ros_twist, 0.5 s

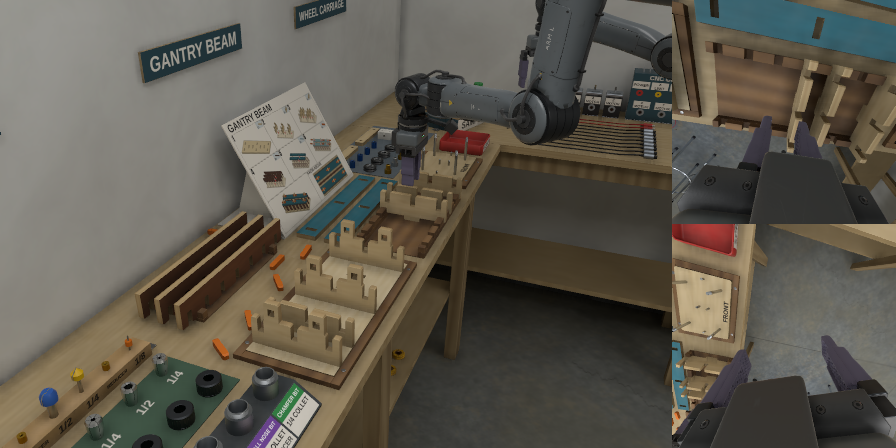R 534 -197 1125, 0 0 -100, -43 -90 0, 94. L 427 283 979, -1 0 -100, 63 -77 0, 32. Base. Camera -703 1037 1551, 80 -39 -46, -44 -90 -1

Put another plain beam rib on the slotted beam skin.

right_twist: {linear: {x: 0.000, y: 0.000, z: 0.000}, angular: {x: 0.00, y: 0.00, z: 0.00}}
right_gripper: {position: 0.094}
left_twist: {linear: {x: 0.028, y: -0.034, z: -0.046}, angular: {x: 0.00, y: 0.00, z: 0.00}}
left_gripper: {position: 0.032}
cmd_vel: {linear: {x: 0.000, y: 0.000}, angular: {z: 0.000}}
